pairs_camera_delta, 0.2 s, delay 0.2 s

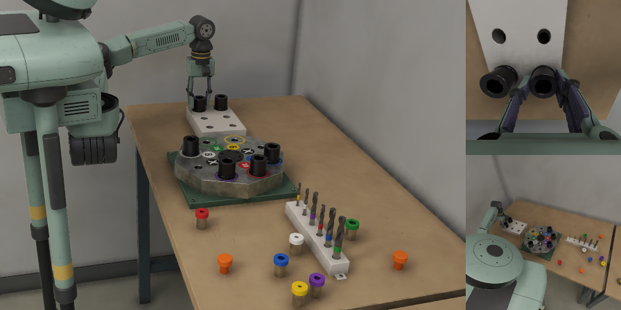R -112 -181 1951, -6 89 45, -96 8 -28, 43. Base. Camera 787, 5 -89 -44

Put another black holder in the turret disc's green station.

position x=+1 y=-17 z=-9 rotation rx=-0.4 ry=+0.1 rz=-0.3 grip=-10 | base forward=+0 left=+0 turn_left=+0.0
